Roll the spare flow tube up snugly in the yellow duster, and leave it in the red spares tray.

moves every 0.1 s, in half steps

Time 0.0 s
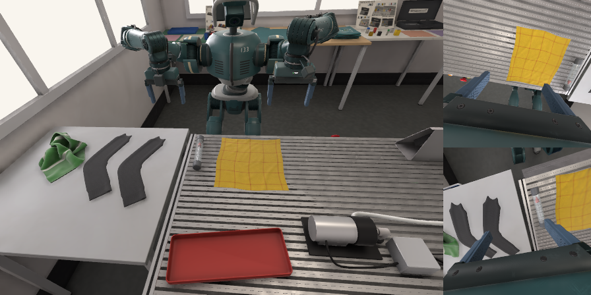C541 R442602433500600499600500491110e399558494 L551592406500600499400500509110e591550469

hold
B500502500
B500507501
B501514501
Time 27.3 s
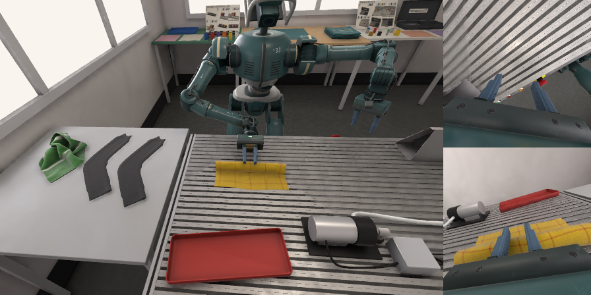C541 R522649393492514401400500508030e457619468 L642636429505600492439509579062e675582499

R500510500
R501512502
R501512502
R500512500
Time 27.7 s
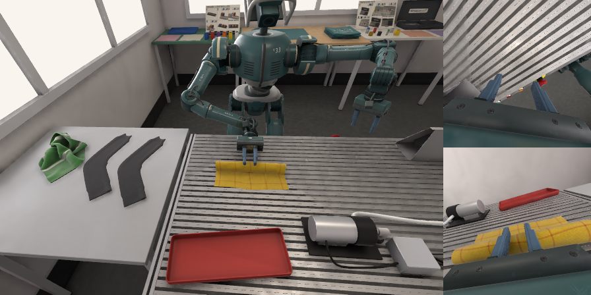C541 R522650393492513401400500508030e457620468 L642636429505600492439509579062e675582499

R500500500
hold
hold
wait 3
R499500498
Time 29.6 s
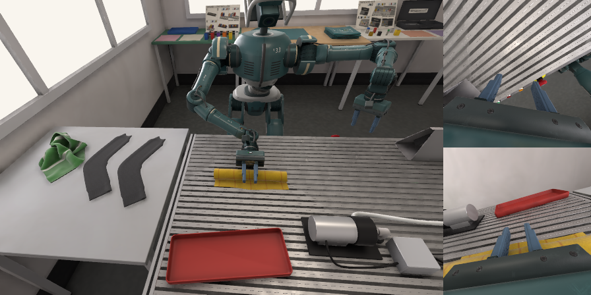C541 R520652372492514401400500508030e465619465 L642636429505600492439509579062e675582499

R501488497
R501476515
R502478546e474488505
R506492573e470498511
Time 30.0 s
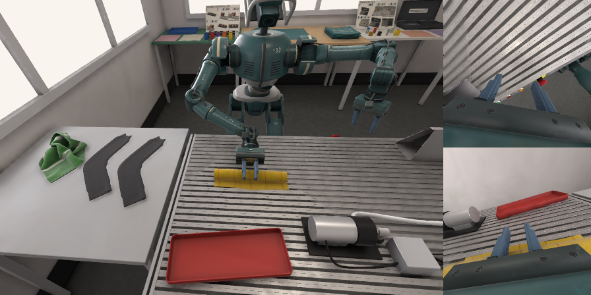C541 R520649373492514401400500508030e462618465 L642636429505600492439509579062e675582499

R504500556e480502510
R502502523
hold
hold
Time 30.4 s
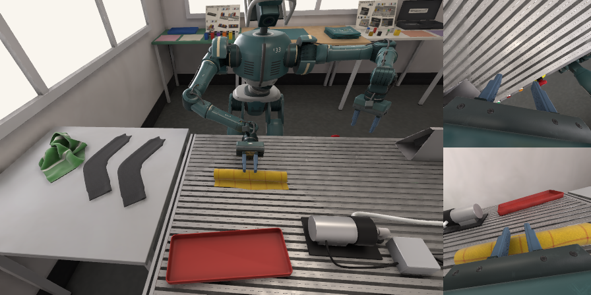C541 R521649382492514401400500508030e460618466 L642636429505600492439509579062e675582499

hold
R501504502
R501510502
R501512502
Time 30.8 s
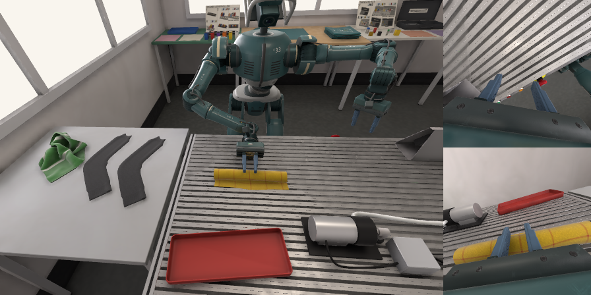C541 R521650383492514401400500508030e460619466 L642636429505600492439509579062e675582499

R500512500
R500512500
R500500500
hold
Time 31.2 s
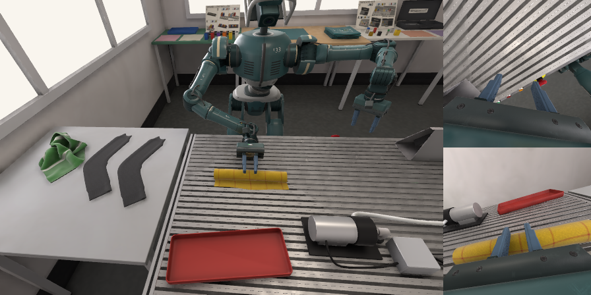C541 R521650383492513401400500508030e460619466 L642636429505600492439509579062e675582499

hold
hold
hold
hold
R498502484
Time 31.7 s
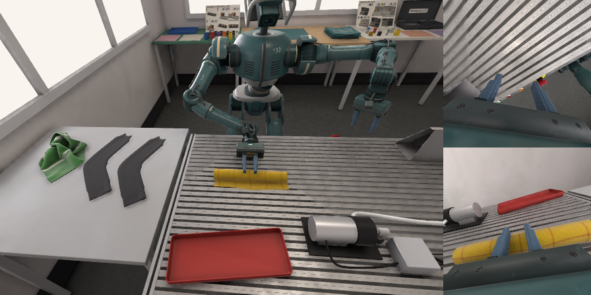C541 R521650382492514401400500508030e460619466 L642636429505600492439509579062e675582499

R497504469
R497504458
R496506455
R495506453
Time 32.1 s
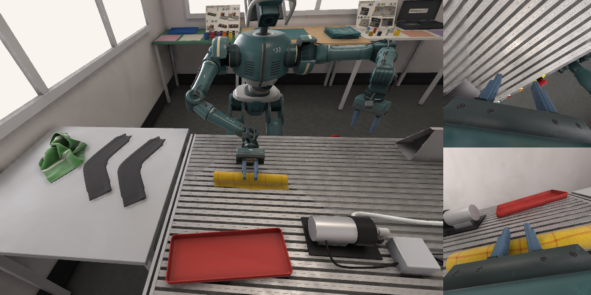C541 R520651374492513401400500508030e463619465 L642636429505600492439509579062e675582499

R496508455
R496508455
R496508456
R498508460
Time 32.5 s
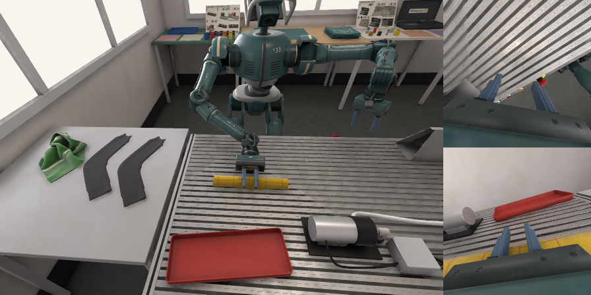C541 R519651365492514401400500508030e468619463 L642636429505600492439509579062e675582499

R497506465
R499506475
R499500485
R501480497
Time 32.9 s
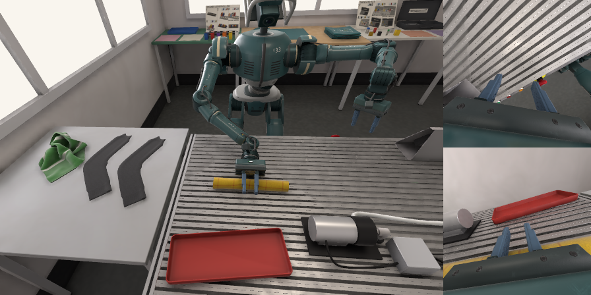C541 R519651360492514401400500508030e472619462 L642636429505600492439509579062e675582499

R500454506
R502426523e466458496
R503418535
R502444529
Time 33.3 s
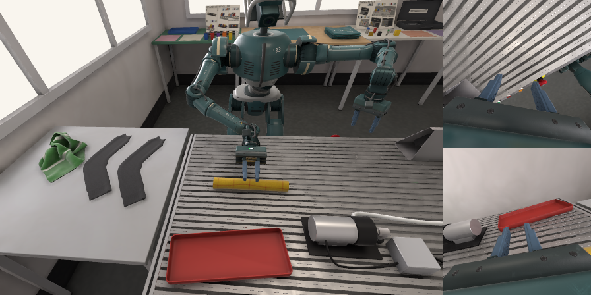C541 R519637365492514401400500508030e466612462 L642636429505600492439509579062e675582499

R500480511
R500498500
hold
hold
hold
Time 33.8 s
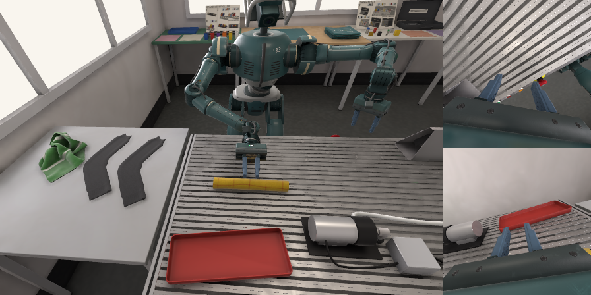C541 R519636365492514401400500508030e464610462 L642636429505600492439509579062e675582499

B500500498
B502499490
B504497480
B507495468
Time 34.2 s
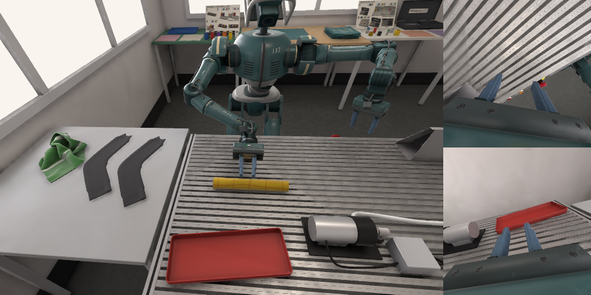C541 R516636365490514401401500510030e462610463 L639636427505600492441509580062e674582495

B509493458
B510491448
B511490440
B513489432
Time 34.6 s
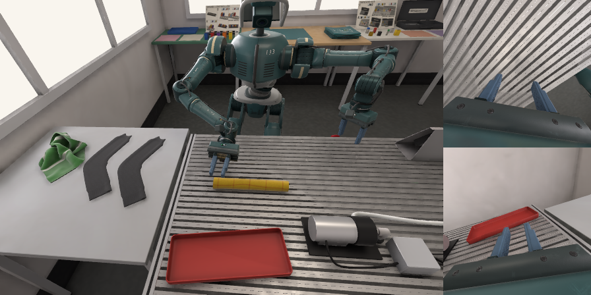C541 R485636368475514404403500525030e448610473 L617636410504600492453509588062e662582474

B514488426
B515487422
B516487420
B516486417
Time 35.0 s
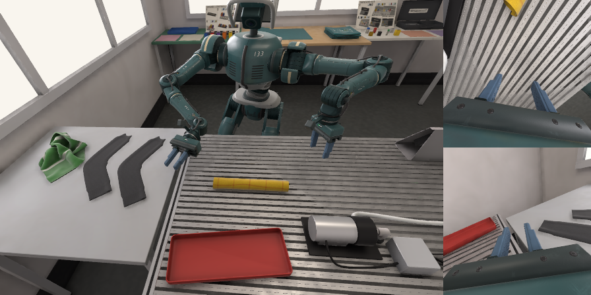C541 R442636380455514412411500546030e429610491 L580636393502600491474509596062e638582444

B516486417
B515486418
B515487423
B514488426
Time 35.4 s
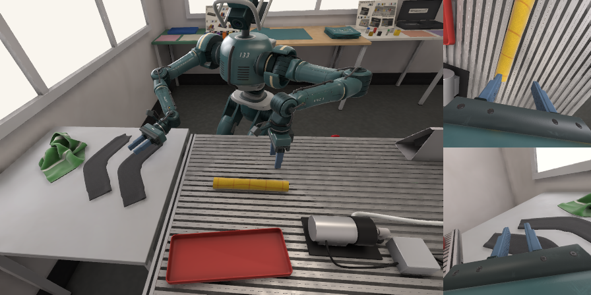C541 R401636404435514425424500565030e414610514 L537636383500600491498509600062e606582420

B513489432
B512490439
B510492448
B508494457
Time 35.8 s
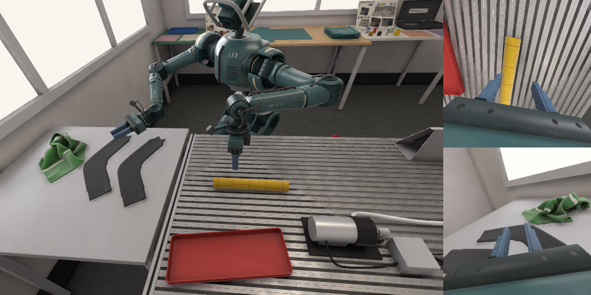C541 R376636425424514437436500577030e406610534 L507636383498600491514509599062e578582406

B506495467
B505496478
B502498489
hold
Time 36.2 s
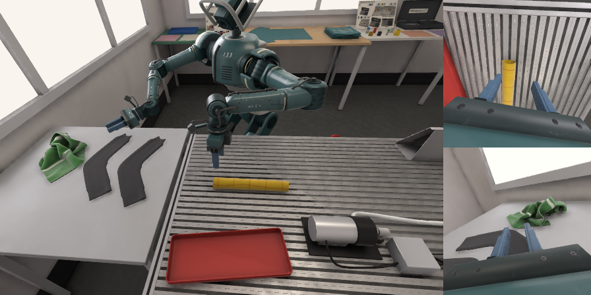C541 R364636439419514444443500582030e404610542 L491636384498600491523509597062e567582403

hold
hold
hold
hold
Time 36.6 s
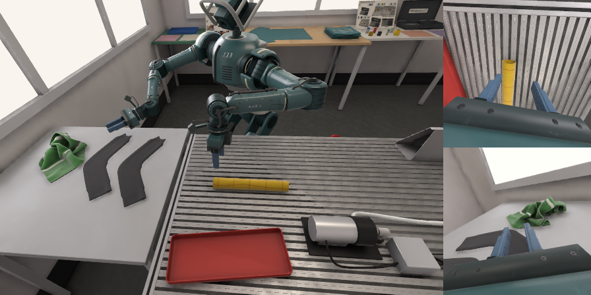C541 R364636439418514444443500582030e404610542 L491636384497600491523509597062e567582403

hold
L539502496490494502500
L577504490480488503500
L598502489476486505500
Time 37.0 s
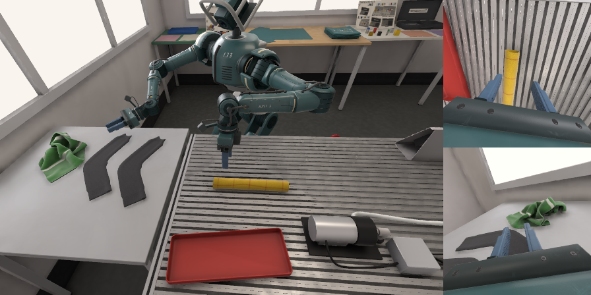C541 R364636439418514444443500582030e404610542 L499637384497599484518516597062e575587406

L596504487475486503500
L587508487477486502500
L575518484479488501500
L551538481487492500500
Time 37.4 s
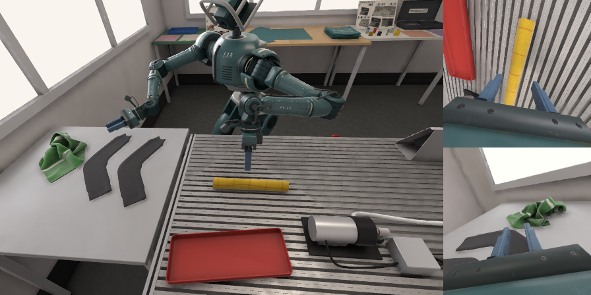C541 R364636439418514444443500582030e404610542 L519640380497594466508534594062e591600417

L522550479e518522519
L505538485
hold
L500502500
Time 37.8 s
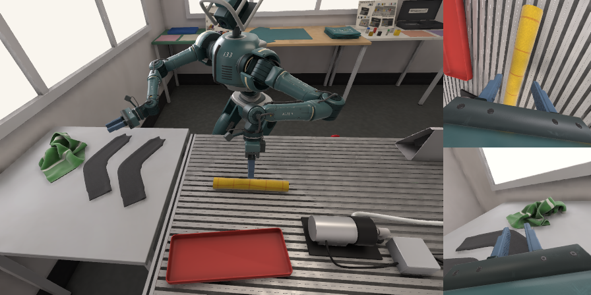C541 R364636439418514444443500582030e404610542 L520646378497594466507534594062e593603419

hold
L501504497
L500522489
L499542481
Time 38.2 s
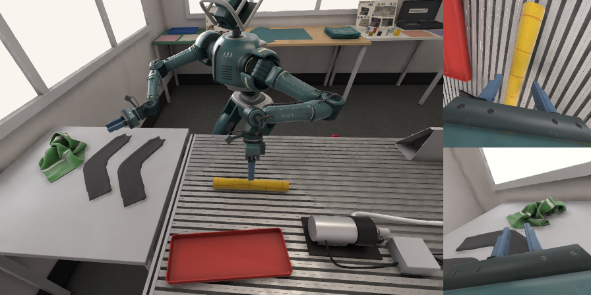C541 R364636439418514444443500582030e404610542 L520649376497594466507534594062e593603419

L497546480
L498540484
L500532487e495484493
L500530489
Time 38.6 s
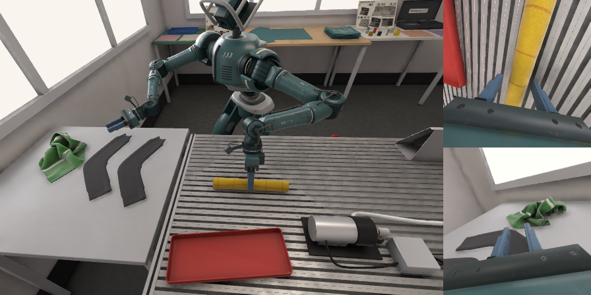C541 R364636439419514444443500582030e404610542 L520657373497594466507534594062e592600418

L500518494
hold
hold
L501500502500500500493
hold
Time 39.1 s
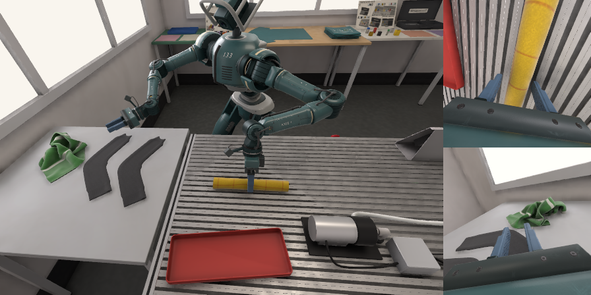C541 R364636439418514444443500582030e404610542 L520658372497594466507534594062e592600417

L500500500500500500493
L500500500500500500493
hold
L500500500500500500493
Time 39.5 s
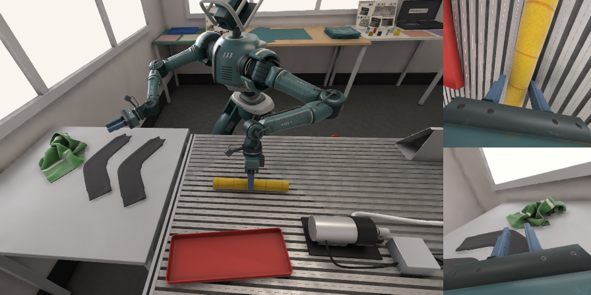C541 R364636439418514444443500582030e404610542 L520658373497594466507534594048e592600417

hold
L500500500500500500493
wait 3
L500500500500500500493
hold
hold
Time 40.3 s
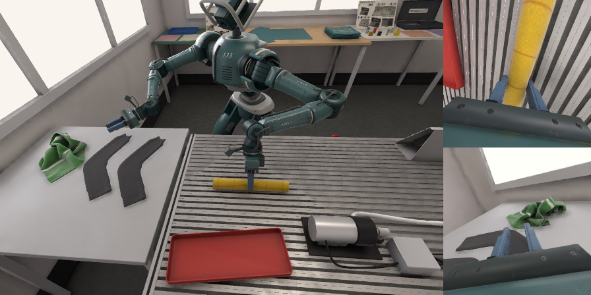C541 R364636439418514444443500582030e404610542 L520658373497594466507534594039e592600417

L500468500
L499438498
L495422491
L493430481
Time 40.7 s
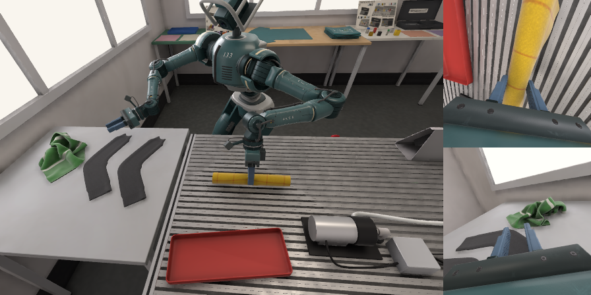C541 R364636439418514444443500582030e404610542 L520648372497594466507534594039e592599417

L484452459497498499500
L476474436496494500500
L468488416496492500500
L465496406496492500500
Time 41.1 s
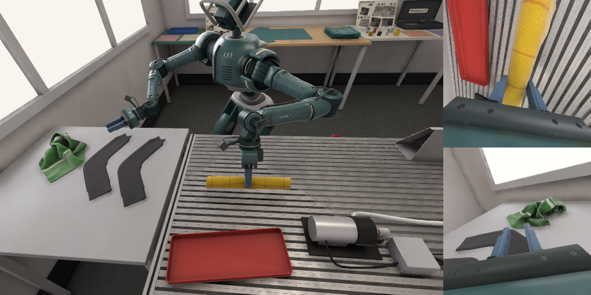C541 R364636439418514444443500582030e404610542 L516642362498594465505535593039e584594411

L466500404494494500500
L466500404494494500500
L465500402494494502500e427464470
L463498403494492502500
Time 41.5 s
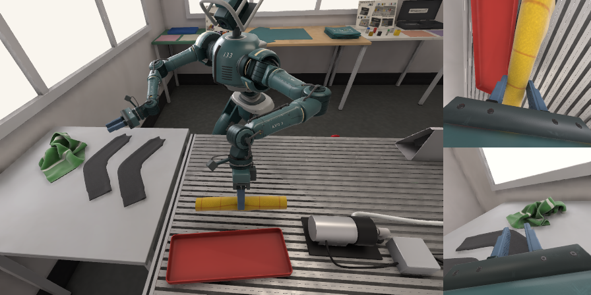C541 R364636439418514444443500582030e404610542 L509642342500593462501538593039e570587403

L464496400494492500500
L466500404494494500500
L469508413494494500500
L474520426
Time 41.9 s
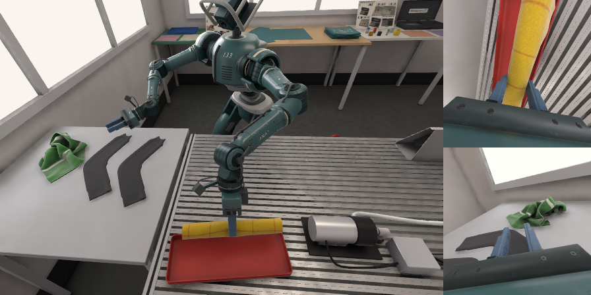C541 R364636438418514444443500582030e404610542 L501642320502591459495541591039e550584399

L481538449496496500500
L489550470
L497538486498500501500
hold
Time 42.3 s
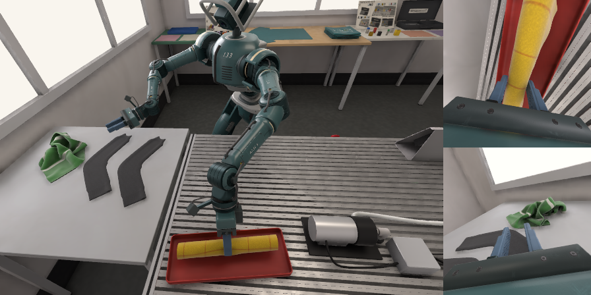C541 R364636438418514444443500582030e404610542 L498650313503591458494542590039e538589398

hold
hold
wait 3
L500500500
L500502500
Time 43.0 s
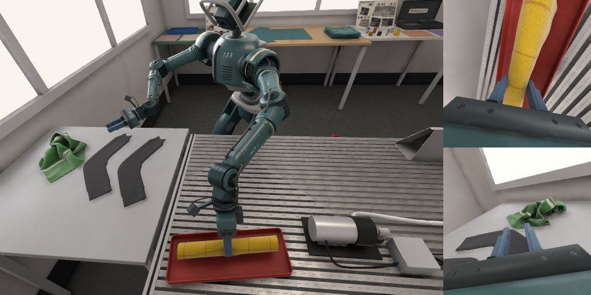C541 R364636439418514444443500582030e404610542 L498651313503591458494542590039e538589398

L499506503
L499508503
L501510502
L501510502
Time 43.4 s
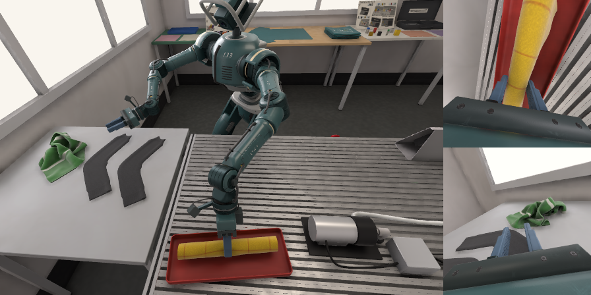C541 R364636439418514444443500582030e404610542 L498652313503591458494542590039e538590398

L500508504
L500508504
L501508504
L501510504
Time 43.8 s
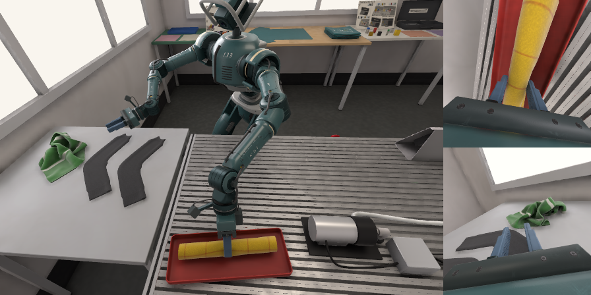C541 R364636439418514444443500582030e404610542 L498655314503591458494542590039e539591398

L500510504
L499510503
L499508503
L499508503
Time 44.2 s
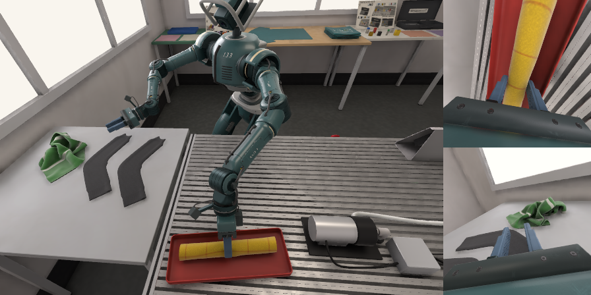C541 R364636439418514444443500582030e404610542 L498657314503591458494542590039e539591398

L500510504
L502496499
hold
hold
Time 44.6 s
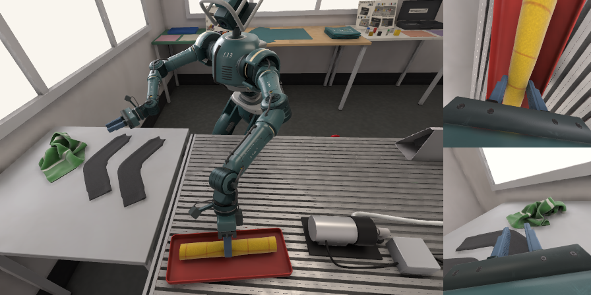C541 R364636439418514444443500582030e404610542 L498657314503591458494542590039e540591398

hold
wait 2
L499498498
L499496498500500500515
L499496498
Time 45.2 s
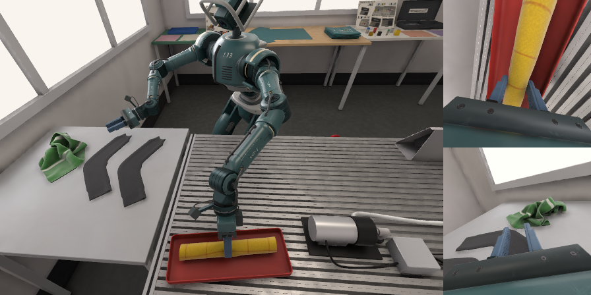C541 R364636439418514444443500582030e404610542 L498657314503591458494542590039e539591398

L501496497
L501498497
L500496500
L499474513
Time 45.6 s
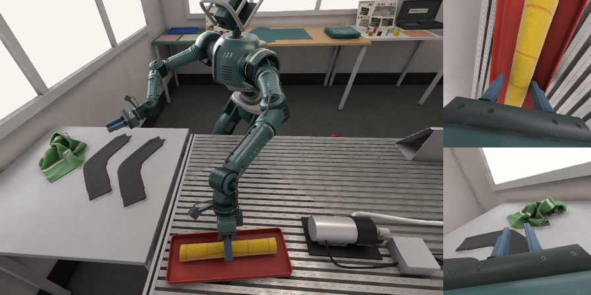C541 R364636439418514444443500582030e404610542 L498656314503591458494542590054e539591398

L499450526
L499434537
L498430546
L495428560
